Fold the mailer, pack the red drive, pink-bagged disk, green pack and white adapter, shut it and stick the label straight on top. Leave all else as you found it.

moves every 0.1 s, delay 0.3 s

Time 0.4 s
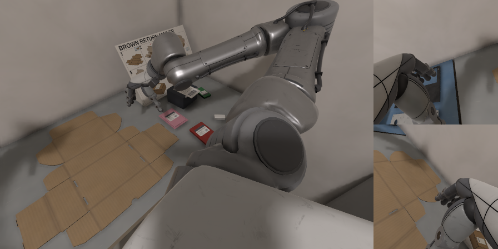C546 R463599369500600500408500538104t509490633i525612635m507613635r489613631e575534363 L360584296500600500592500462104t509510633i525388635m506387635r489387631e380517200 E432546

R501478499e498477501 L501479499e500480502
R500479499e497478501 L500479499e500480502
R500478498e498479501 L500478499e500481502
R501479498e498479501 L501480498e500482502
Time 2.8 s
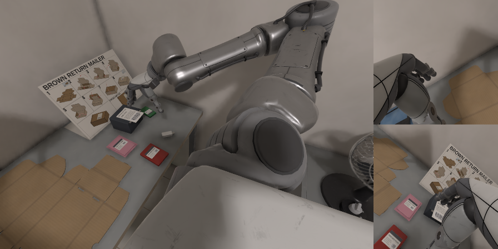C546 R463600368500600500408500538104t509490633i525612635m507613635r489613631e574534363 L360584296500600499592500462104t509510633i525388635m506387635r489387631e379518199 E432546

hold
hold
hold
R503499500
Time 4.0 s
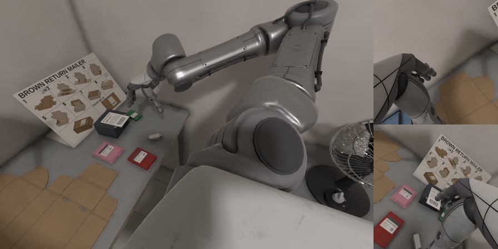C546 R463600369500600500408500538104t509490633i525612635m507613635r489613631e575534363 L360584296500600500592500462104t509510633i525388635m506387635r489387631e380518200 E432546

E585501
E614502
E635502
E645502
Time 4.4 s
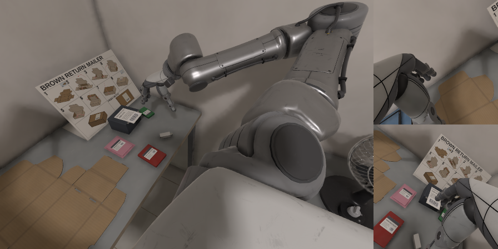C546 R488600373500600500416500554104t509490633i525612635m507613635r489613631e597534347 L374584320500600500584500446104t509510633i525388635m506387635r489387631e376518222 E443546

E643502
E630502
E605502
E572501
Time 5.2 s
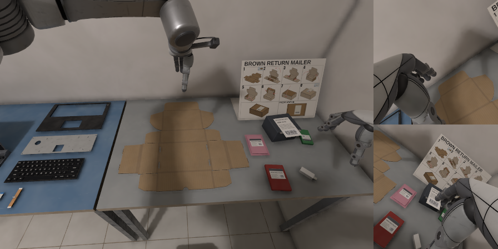C547 R613600319500600500498500600104t509490633i525612635m507613635r489613631e652534214 L506584385500600500501500400104t509510633i525388635m506387635r489387631e425518329 E499547

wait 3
Lm500501500
Li498500500m499513501r500507501
Li495500500m499546486r499535497
Li493500500m499557464r500565471
Li494500500m501547451r500558448
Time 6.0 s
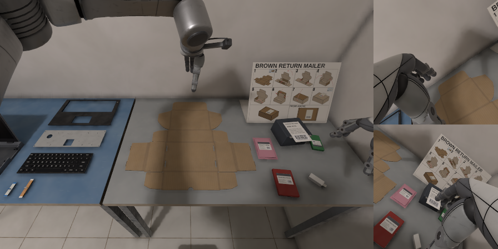C547 R614600317500600500500500600104t509490633i525612635m507613635r489613631e651534211 L508584385500600500500500400104t509510633i525388635m506388635r489387631e427518330 E500547

Lm501521463r503530446
Lm501506484r501505472
Lm501502493r501501492
Lm500500495r500501496
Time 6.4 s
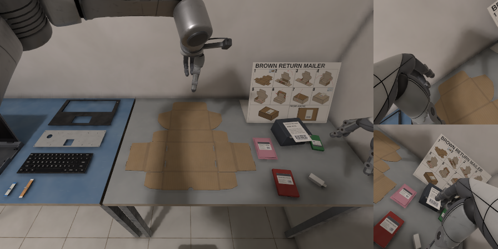C547 R614600317500600500500500600104t509490633i525612635m507613635r489613631e651534211 L508584385500600500500500400075t509510633i518388635m506450594r489455592e427518330 E500547

hold
Ri498500500m499491500r500498500
Ri496500500m498468493r499474500
Ri493500500m499444471r499442481
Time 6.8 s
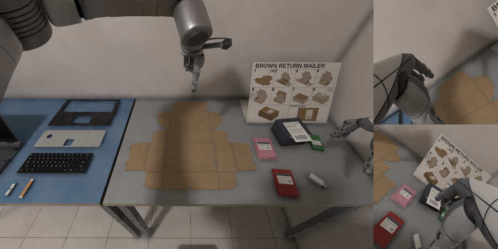C547 R614600317500600500500500600104t509490633i525612635m507613635r489613631e651534211 L508584385500600500500500400073t509510633i517388634m507453581r489457573e427518330 E500547

Ri494500500m501449453r500437454
Ri496500500m502469455r501461446
Rr502487464
Rm500497490r501498486
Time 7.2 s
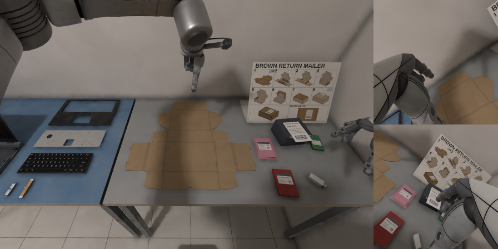C547 R614600317500600500500500600083t509490633i519612635m505566618r487568623e651534211 L508584385500600500500500400073t509510633i517388634m506453580r489457571e427518330 E500547

Rr501499493
Rr500500495
Rr500501497
L500500497499500499500
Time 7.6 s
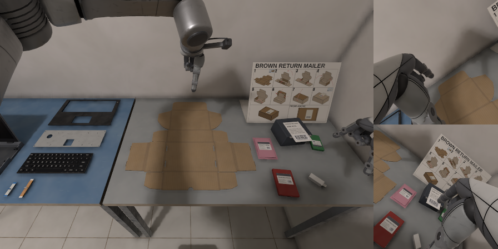C547 R614600317500600500500500600073t509490633i517610635m506547581r489543576e651534211 L508584385500600500500500400073t509510633i517388634m506453580r489457571e427518330 E500547

L503503493497499497500
L507506488494499493500
L512509483491498489500e496512503
L516510478487497486500e495515503
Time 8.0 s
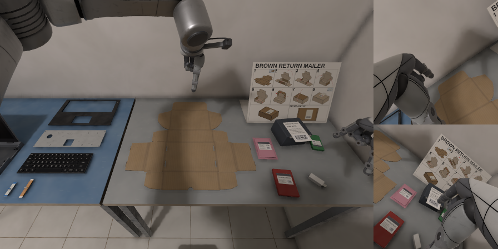C547 R614600317500600500500500600072t509490633i517610635m506547581r489544572e651534211 L509584384501600499500499400073t509510633i517388634m506453580r489457571e426519330 E500547

L520509472484496482500e492519503
L524507468480495479500e489524503
L526501465477493476500e488527503
L527494464473490473500e488532503
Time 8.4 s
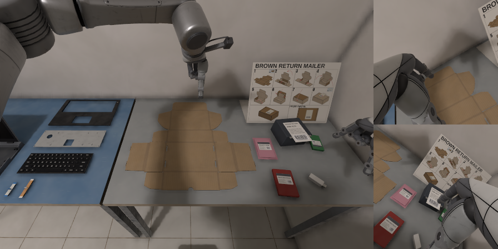C547 R614600317500600500500500600072t509490633i517610635m506547581r489544572e651534211 L516589376519597483502482402074t509510633i517388634m506453580r489457571e424524332 E500547

L527486466470488471500e484534501
L525476471466486469500e484538500
L520466478463484467500e481541497
L513457488460481467500e480542495
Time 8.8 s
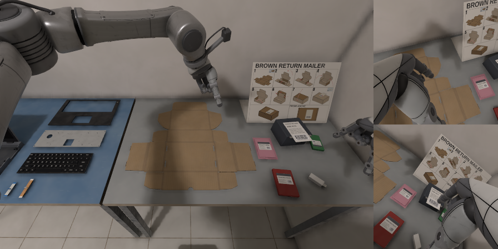C547 R614600317500600500500500600072t509490633i517610635m506547581r489544572e651534211 L530587359554572456501447415074t509510633i517388634m506453580r489457571e418536332 E500547

L503451501457480466500e478544492
L491448515454478466500e477546489
L478450529452477467500e477547486
L465455541450477467500e476544483
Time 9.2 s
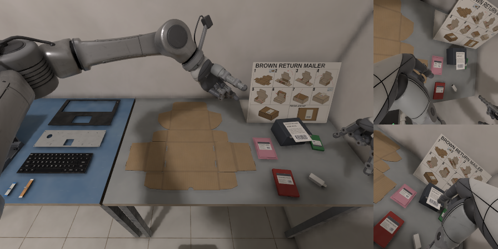C547 R614600317500600500500500600072t509490633i517610635m506547581r489544572e651534211 L540569352587509452484412455074t509510633i517388634m506453580r489457571e409552330 E500547

L452467551449477468500e475542480
L442481556448477470500e474539477
L434496555448477473500e473536474
L430510548448478476500e471531471
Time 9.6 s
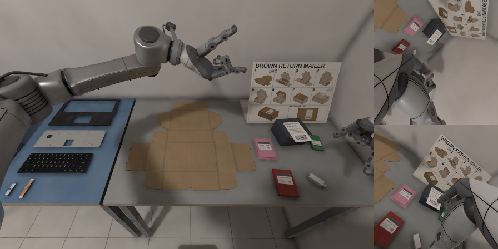C547 R614600317500600500500500600072t509490633i517610635m506547581r489544572e651534211 L529546368585447502447416510074t509510633i517388634m506453580r489457571e398568323 E500547

L431521535450479480500e470523470
L436533519452480485500e468515469
L444545503452483490500e468509468
L453558488451486494500e471506469
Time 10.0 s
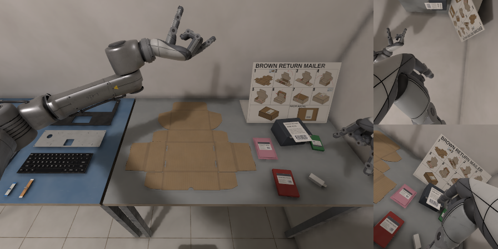C547 R615600317500600500500500600072t509490633i517610635m506547581r489544572e652534211 L500546394552451570415462537074t509510633i517388634m506453580r489457571e385579312 E500547

L461567474451489496500e475506470
L467571464451492497500e478506471
L474570454453494498500e481504473
L479566445455495499500e483504474
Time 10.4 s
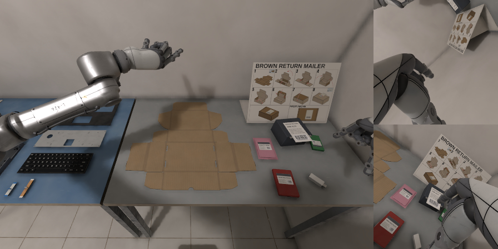C547 R615600317500600500500500600072t509490633i517610635m506547581r489544572e652534212 L476570395529510595404499529074t509510633i517388634m506453580r489457571e372582298 E500547

L482558440457497500500e485501477
L486549437460499501500e487500479
L489539436464500502500e489499482
L490530439468500502500e491498484
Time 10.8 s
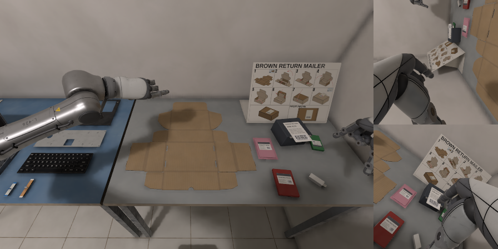C547 R615600317500600500500500600072t509490633i517610635m506547581r489544572e652534212 L465603374522568570403518514074t509510633i517388634m506453580r489457571e364584286 E500547

L491523444472501502500e493498486
L492516451476502503500e495499490
L494511459480502503500e496499493
L495507468485502502500e497500494
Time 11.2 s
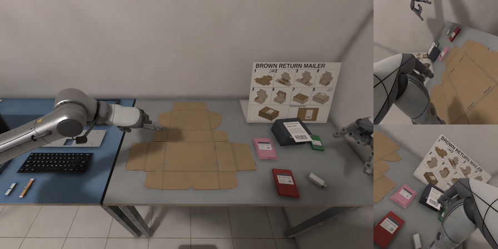C547 R615600317500600500500500600072t509490633i517610635m506547581r489544572e652534212 L460620345520594529402520504074t509510633i517388634m506453580r489457571e359584277 E500547

L496503478490501501500
L498501487494501501500
hold
L499500499
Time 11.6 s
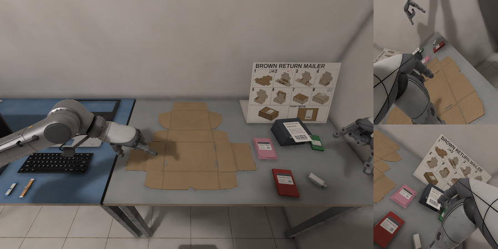C547 R615600317500600500500500600072t509490633i517610635m506547581r489544572e652534212 L458625328518598504402518501074t509510633i517388634m506453580r489457571e357584273 E500547

hold
hold
hold
hold
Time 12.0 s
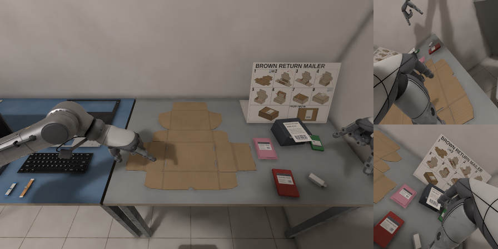C547 R615600317500600500500500600072t509490633i517610635m506547581r489544572e652534212 L457625326517599500401517501074t509510633i517388634m506453580r489457571e357584274 E500547

L500499498
hold
hold
L499499499
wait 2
R500500498
R501502498500499500500e501505499
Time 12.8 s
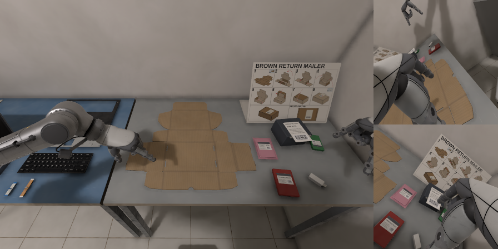C547 R615600317500600500500500600072t509490633i517610635m506547581r489544572e652534212 L457625326517599500401517501074t509510633i517388634m506453580r489457571e357583274 E500547

R503504497499497500500e501509499
R504506496498496499500e502511498
R503508496498495499500e502514499
R501510496498494500500e502518500
R499512496498493501500e502522500
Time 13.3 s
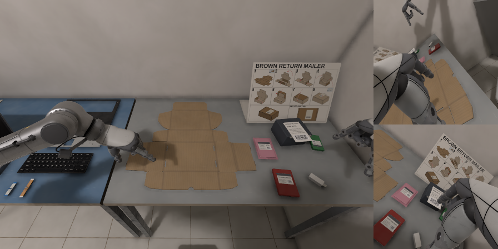C547 R616602316500600498497502600072t509490633i517610635m506547581r489544572e652537211 L457625326517599500401517501074t509510633i517388634m506453580r489457571e357583274 E500547

R497515497498491501500e502526503
R493517498498488502500e502530505
R488519500498486503500e502532508 Le500501500
R482520502499484503500e501535513
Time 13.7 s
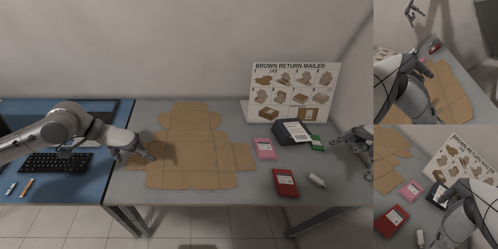C547 R616608315500600495485505599072t509490633i517610635m506547581r489544572e653547211 L457625326517599500401517501074t509510633i517388634m506453580r489457571e357583274 E500547

R476519504500481504500e500536517
R470518506500479505500e500537520
R465517507501478505500e498536527
R461515508502476505500e497534530
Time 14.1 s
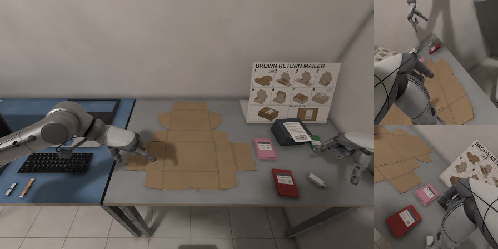C547 R608617316497600492461506592073t509490633i517610635m506547581r489544572e654562216 L457625326517599500401517501074t509510633i517388634m506453580r489457571e357583274 E500547

R457512509503474506500e495532534
R454508509504474506500e493530538
R454505508505474506500
R455503506505474505500
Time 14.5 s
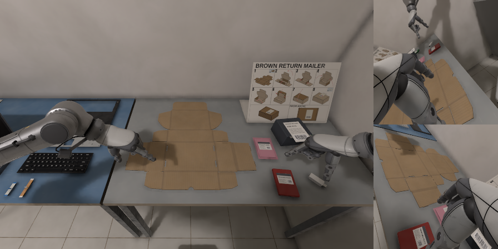C547 R591624320493599493430500571073t509490633i517610635m506547581r489544572e652577229 L457625326517599500401517501074t509510633i517388634m506453580r489457571e357583274 E500547

R457501505506475505500
R460499504506477505500e490513536
R465497502505480504500e491507534
R470497500505482503500e491506530
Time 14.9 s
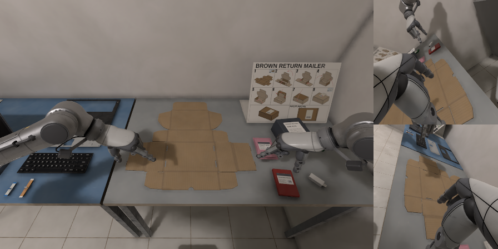C547 R571626324488599496408490538073t509490633i517610635m506547581r489544572e649587246 L457625326517599500401517501074t509510633i517388634m506453580r489457571e357583273 E500547

R475497499504485503500e492505525
R480497499503488503500e493503520
R486497499502492502500e495502514
R493498499501496501500e497501508
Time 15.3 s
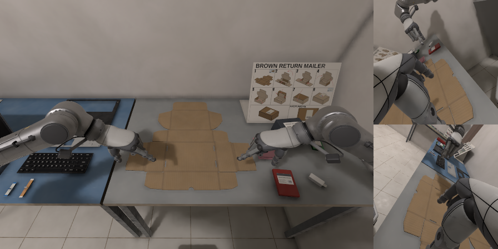C547 R558625325485599499402485510073t509490633i517610635m506547581r489544572e645589259 L458625326517599500401517501074t509510633i517388634m506453580r489457571e357583273 E500547

hold
R500499499
hold
hold
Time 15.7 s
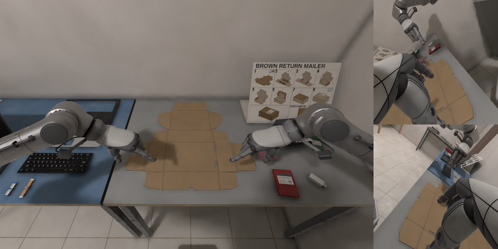C547 R554625325483599500401483501073t509490633i517610635m506547581r489544572e644589263 L458625326517599500401517501074t509510633i517388634m506453580r489457571e357583273 E500547

hold
hold
R500499498
R500499498500499500500
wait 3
R494516498t501505501i500497501 L505517499t501495501i500508501
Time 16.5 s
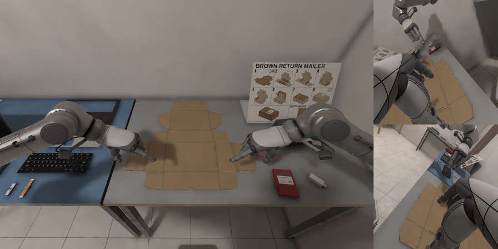C547 R554625325483599500402483501073t509490633i517610635m506547581r489544572e644589263 L458625326517599500401517501074t509510633i517388634m506453580r489457571e357583273 E500547

R490534498501500500500t501509501i499493501 L510535498t501491501i499512501
R490542499t502511500i500491500 L509542499500500499500t502489501i500513501
R494539499t502510500i500490500 L506539499t502490500i500511499
R497523499t502510499i500491499 L503524498t502491499i500510496
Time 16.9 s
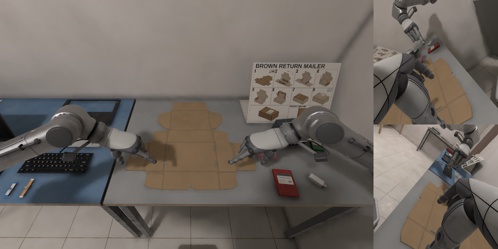C547 R551633325483598500402483501066t509495634i517607636m506547581r489544572e642594262 L460633326517599499401517501065t509505634i517396635m506453580r489457571e359589273 E500547

R499507498t502510496i500491496 L501507498t502491496i500510492
Rt503510492i500490492 Lt502490493i499510490
Rt503510490i500490490 Lt502490490i500510492
Rt502510492i500491492 Lt502491492i501504498
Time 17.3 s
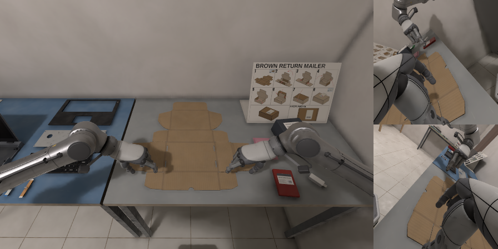C547 R550644325483598500402483501045t512508633i516593635m506547581r489544572e639600261 L461644325518598499402518501044t512492633i516411631m506453580r489457571e362595271 E500547

Rt501505499i500498500m500500499r500500499 Li504505503
Rt500508500i501492499m501500497r500500497 Lt501497498i504505503
Rt500497500i500499498m501500500r500499500 Li504511497
Rt500498498m500500501r500500501 Li503512497
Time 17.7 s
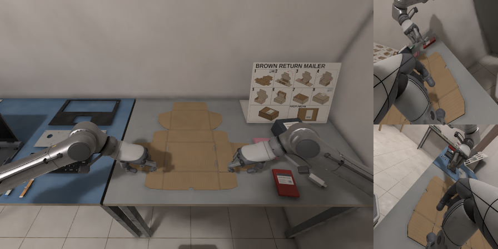C547 R550644325483598500402483501028t515521623i517582625m506547580r489544572e639600261 L461644325518598500402518501028t514481623i518419626m506453580r489457571e362595272 E500547

Rt500498498i500501499 Li503511496
Rt501503499 Li502511495
Rt500506500i501492498m500500499r500500499 Li501511495
Rt501514497i502485495m500500496r500500497 Li500510494
